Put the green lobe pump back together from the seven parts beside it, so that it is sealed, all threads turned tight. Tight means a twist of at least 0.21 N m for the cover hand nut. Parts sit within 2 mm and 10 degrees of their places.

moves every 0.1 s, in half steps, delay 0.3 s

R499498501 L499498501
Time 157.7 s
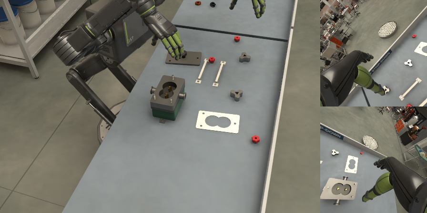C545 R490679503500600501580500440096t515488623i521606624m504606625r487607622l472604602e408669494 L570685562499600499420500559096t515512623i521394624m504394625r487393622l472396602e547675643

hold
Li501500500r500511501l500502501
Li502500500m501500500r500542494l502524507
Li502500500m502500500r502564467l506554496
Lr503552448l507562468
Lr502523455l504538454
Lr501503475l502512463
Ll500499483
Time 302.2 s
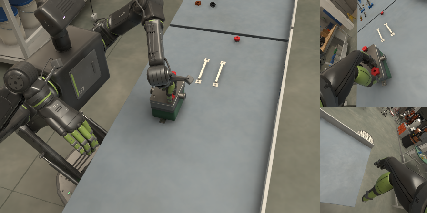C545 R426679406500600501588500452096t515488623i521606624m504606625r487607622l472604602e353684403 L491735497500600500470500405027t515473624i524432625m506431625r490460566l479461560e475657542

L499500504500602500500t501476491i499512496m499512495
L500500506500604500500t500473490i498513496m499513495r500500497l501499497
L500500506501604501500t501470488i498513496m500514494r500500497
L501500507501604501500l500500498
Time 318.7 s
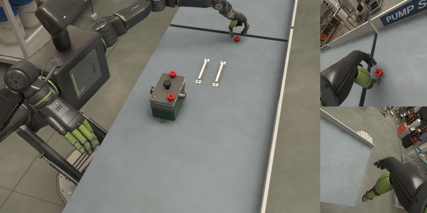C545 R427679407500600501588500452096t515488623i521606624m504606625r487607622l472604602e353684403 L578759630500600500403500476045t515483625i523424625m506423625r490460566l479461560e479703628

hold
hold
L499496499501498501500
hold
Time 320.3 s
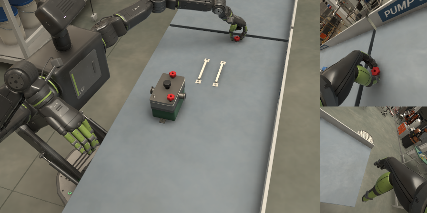C545 R427679407500600501588500452096t515488623i521606624m504606625r487607622l472604602e353684403 L578764630500600500403500475027t515474625i524433626m506432625r490460566l479461560e479703627

Lt501484497i499508498m500504498r500500499l500500499
Lt502472492i498514496m500509496r500500497l500500497
Lt504464486i497518494m499515493l501500497
L499488496t504466487i497519494m499516493r500500497
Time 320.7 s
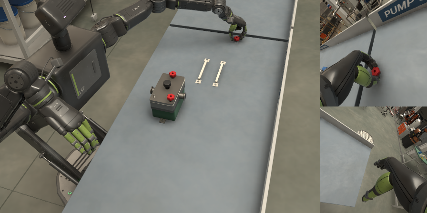C545 R427679407500600501588500452096t515488623i521606624m504606625r487607622l472604602e353684403 L578764630500600500403500475026t515474624i524434626m506433625r490460566l479461560e479703627

L497474492500496500500t505467487r500500497l501499497
L491458480500492500500
L483446463500488500500i498519493r500500497
L474442441500484500500r500500497l500500498
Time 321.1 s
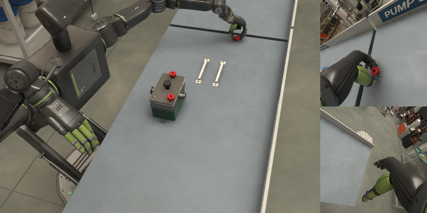C545 R427679407500600501588500452096t515488623i521606624m504606625r487607622l472604602e353684403 L578761629500600500403500474022t514472624i523435626m505434625r490460562l479461556e479703628

L466446424500480500500
L460458413501478501500t506467486r500499497l500500498
L457468407501478501500
L454474407500478500500
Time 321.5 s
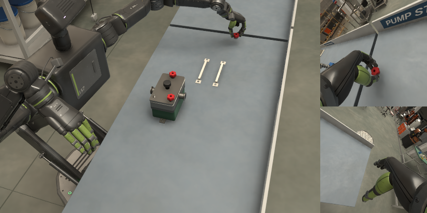C545 R427679407500600501588500452096t515488623i521606624m504606625r487607622l472604602e353684403 L573750617500600500407500463022t513472624i525435625m505434625r490460559l479460553e476701630

L451476407499478501500t507467486r499499499l500499499e517478480
L449478410500478503500e521470473
L447478408500478503500
L444478411500478503500r500498499l500499499
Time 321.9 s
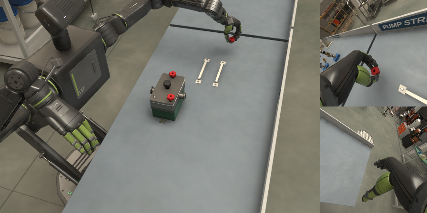C545 R427679407500600501588500452096t515488623i521606624m504606625r487607622l472604602e353684403 L563744597501600500415500448022t514471624i525435625m505434625r490459557l479460552e478698628

L443478413500478503500
L440478413501478501500e527466453
L437478415501478501500e527464448
L436476417499478501500e525466446
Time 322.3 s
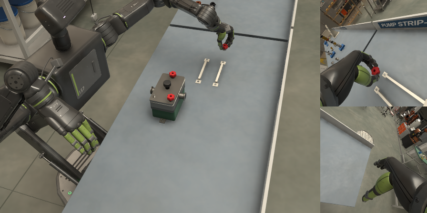C545 R427679406500600501588500452096t515488623i521606624m504606625r487607622l472604602e353684403 L552739578500600500425500434022t514471624i525435626m505434625r490457556l478459551e483692620

L435478418499478501500e525468440
L433478420500478503500e521460433
L430478423500478503500e511444426
L428476425500478503500e500428424
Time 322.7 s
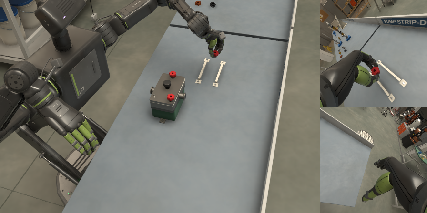C545 R427679406500600501588500452096t515488623i521606624m504606625r487607622l472604602e353684403 L538734559501600500437501422022t515471624i525435626m505434625r490457556l478458551e489684609

L426476427499478501500e493428422
L425476428499478501500e485432418
L425478431500478503500e478438417
L423478432499476501500e471442418
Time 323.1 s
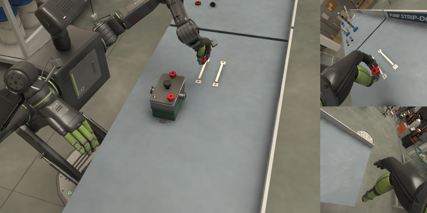C545 R427679406500600501588500452096t515488623i521606624m504606625r487607622l472604602e353684403 L523729542501600500451500413022t515471624i525435626m505434625r490457556l478458551e489670592

L420478435499476501500e463442418
L419480437499478501500e456444420
L416484437499478501500t507468487i496520493e453452420
L416490440499478501500e452464424
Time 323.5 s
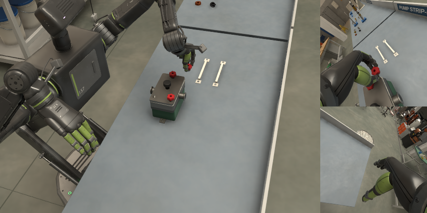C545 R426679406500600501588500452096t515488623i521606624m504606625r487607622l472604602e353684403 L506725527500600500466500406022t515471624i525435626m505434625r490457556l478458551e483657575

L415496441499478501500e457476429
L416506445499478501500e453478431
L421512452499478501500e429468427
L438516464499478501500e422470434
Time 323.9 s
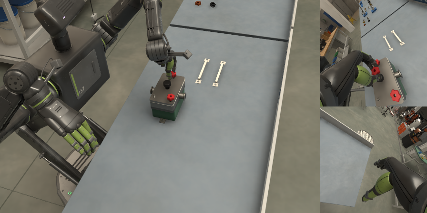C545 R426679406500600501588500452096t515488623i521606624m504606625r487607622l472604602e353684403 L487723513500600501483501402022t517472624i525435626m505435625r490457556l478458551e472649558

L459516476497480500500t503467486m500513494e433480448
L480512489497488500500e463492472
Le489498492
hold
